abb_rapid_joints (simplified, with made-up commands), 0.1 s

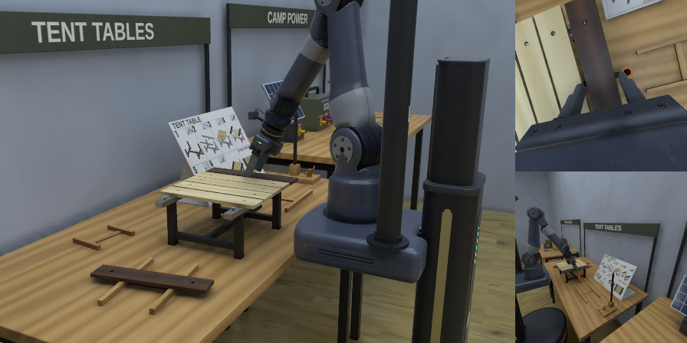R joints 24 18 123 34 19 -56, 407 -111 158, 43 1 -90, 3 -100 0, 61. Torso joints 469. Base. Camera -316 1261 563, 44 -86 -26, -89 -46 0
MoveAbsJ [24.2,18.3,122.5,34.1,19.1,-56.3], v10, fine, tool0;
g_MoveTo 60.8;
Set_torso [469.0];
Set_base [0.0,0.0,0.0];

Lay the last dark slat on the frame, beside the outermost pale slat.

MoveAbsJ [22.9,13.4,123.9,28.5,21.8,-49.3], v300, fine, tool0;
g_MoveTo 61.0;
Set_base [-0.1,0.0,0.0];
